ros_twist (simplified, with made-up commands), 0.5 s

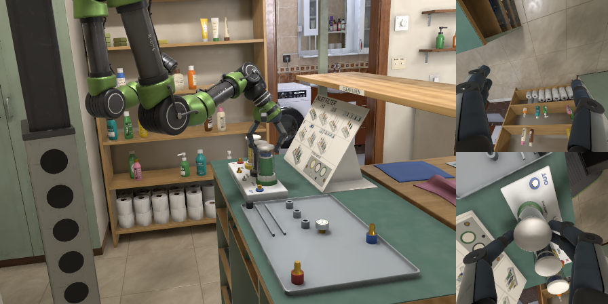R 512 -96 1011, -5 3 -100, -82 57 6, 52, tips 0 -35 145, 12 34 146, -12 34 146. L 344 461 1051, 17 10 -98, -78 62 -7, 126, tips 0 75 145, 12 -74 147, -12 -74 147. Base. Camera -161 -1171 1345, 43 86 -26, 89 -46 -5

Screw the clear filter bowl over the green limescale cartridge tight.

right_twist: {linear: {x: -0.002, y: -0.001, z: 0.000}, angular: {x: -0.01, y: -0.02, z: -1.04}}
right_gripper: {position: 0.036}
right_thumb: {thumb_x: 0.000, thumb_y: 0.004, thumb_z: 0.000}
right_index: {index_x: 0.000, index_y: -0.004, index_z: -0.001}
right_middle: {middle_x: 0.000, middle_y: -0.004, middle_z: 0.000}
left_twist: {linear: {x: 0.000, y: 0.000, z: 0.000}, angular: {x: 0.00, y: 0.00, z: 0.00}}
left_gripper: {position: 0.126}
left_thumb: {thumb_x: 0.000, thumb_y: 0.000, thumb_z: 0.000}
left_index: {index_x: 0.000, index_y: 0.000, index_z: 0.000}
left_middle: {middle_x: 0.000, middle_y: 0.000, middle_z: 0.000}
cmd_vel: {linear: {x: 0.000, y: 0.000}, angular: {z: 0.000}}
